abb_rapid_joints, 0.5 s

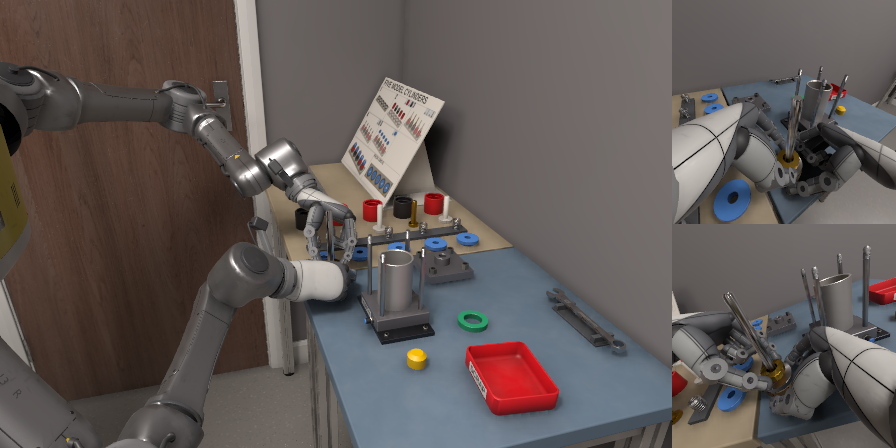R joints 31 25 -59 110 -10 -59 123, 619 51 16, 31 75 -59, 93 -38 0, 27, tips 13 20 134, 18 77 135, 7 48 68, -11 47 60. L joints 60 58 -78 114 45 -28 85, 622 60 50, -17 -59 -79, -96 28 0, 17, tips 14 -26 134, 17 -70 135, 7 -48 69, -11 -45 61. Torso joints 651. Base. Camera 444 -740 500, 21 89 -42, 97 -24 -2
T_ROB_R: MoveAbsJ [30.5,24.8,-58.8,109.6,-9.8,-59.0,123.5], vmax, fine, tool0;
T_ROB_R: g_MoveTo 27.0;
T_ROB_R: Set_thumb [13.5,19.6,134.1];
T_ROB_R: Set_index [17.7,77.1,135.4];
T_ROB_R: Set_middle [6.6,48.4,67.9];
T_ROB_R: Set_ring [-10.6,46.7,60.4];
T_ROB_L: MoveAbsJ [59.5,57.7,-78.2,114.1,45.5,-27.7,85.1], vmax, fine, tool0;
T_ROB_L: g_MoveTo 17.2;
T_ROB_L: Set_thumb [14.5,-25.6,133.9];
T_ROB_L: Set_index [16.8,-70.3,135.4];
T_ROB_L: Set_middle [6.9,-47.8,69.3];
T_ROB_L: Set_ring [-10.8,-45.4,60.8];
Set_torso [651.3];
Set_base [0.0,0.0,0.0];

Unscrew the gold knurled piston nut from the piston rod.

T_ROB_R: MoveAbsJ [30.5,24.7,-58.8,109.3,-10.1,-58.9,123.5], vmax, fine, tool0;
T_ROB_R: g_MoveTo 12.4;
T_ROB_R: Set_thumb [17.5,44.5,128.9];
T_ROB_R: Set_index [19.4,52.0,128.2];
T_ROB_R: Set_middle [6.6,48.2,67.8];
T_ROB_R: Set_ring [-10.6,46.0,60.7];
T_ROB_L: MoveAbsJ [43.5,46.8,-64.2,122.4,13.2,-65.7,118.4], vmax, fine, tool0;
T_ROB_L: g_MoveTo 2.8;
T_ROB_L: Set_thumb [15.2,-37.3,131.4];
T_ROB_L: Set_index [18.6,-58.0,132.1];
T_ROB_L: Set_middle [6.8,-48.3,68.3];
T_ROB_L: Set_ring [-10.8,-46.1,60.3];
Set_base [0.0,-0.1,0.0];
